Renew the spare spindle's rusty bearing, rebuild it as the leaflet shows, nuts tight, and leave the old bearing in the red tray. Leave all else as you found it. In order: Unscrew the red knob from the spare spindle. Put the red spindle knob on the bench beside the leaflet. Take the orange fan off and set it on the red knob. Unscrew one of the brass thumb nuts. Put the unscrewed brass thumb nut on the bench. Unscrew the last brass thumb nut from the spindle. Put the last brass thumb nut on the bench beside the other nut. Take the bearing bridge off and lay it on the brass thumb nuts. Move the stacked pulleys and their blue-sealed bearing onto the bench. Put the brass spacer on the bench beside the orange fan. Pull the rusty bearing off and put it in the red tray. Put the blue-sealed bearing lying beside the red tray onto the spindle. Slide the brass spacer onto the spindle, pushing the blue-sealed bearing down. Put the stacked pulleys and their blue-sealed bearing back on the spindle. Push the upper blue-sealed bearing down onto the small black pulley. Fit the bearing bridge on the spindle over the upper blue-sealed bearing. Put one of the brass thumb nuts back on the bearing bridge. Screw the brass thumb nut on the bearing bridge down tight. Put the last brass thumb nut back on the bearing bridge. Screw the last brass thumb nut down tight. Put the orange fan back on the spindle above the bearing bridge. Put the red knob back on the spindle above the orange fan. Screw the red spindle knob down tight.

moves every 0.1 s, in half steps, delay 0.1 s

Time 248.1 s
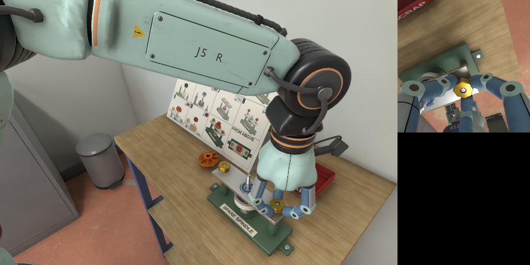C536 R531592317500600500469500405020t500481646i516508645m487513645e448505308

hold
Rm509477490
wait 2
Rt500511495i487496494m507484493
Rt500503499i496499499m502495499
Rt500499500i501501500m499501500
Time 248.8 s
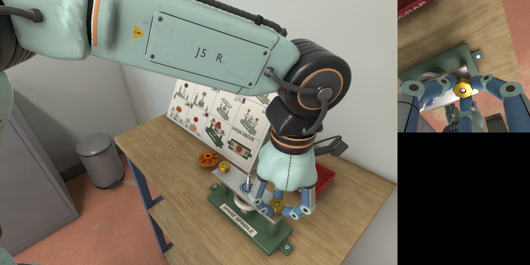C536 R531592317500600500473500404021t500480646i515509645m486512646e448505308

Rt500497500i503502500m497502500
Rt500495500i504503500m494502500
Rt500481500i517510500m481507500
Rt500480500i519511501m479508500
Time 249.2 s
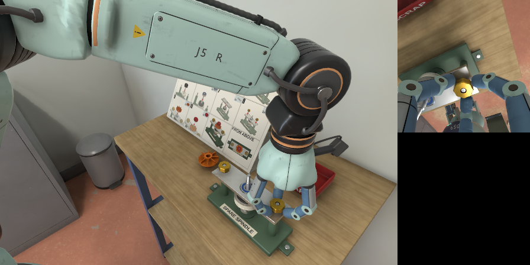C536 R531592317500600500472500404035t500473646i521512646m479515646e448505308

Rm484506500
Ri508504500
hold
R500494500
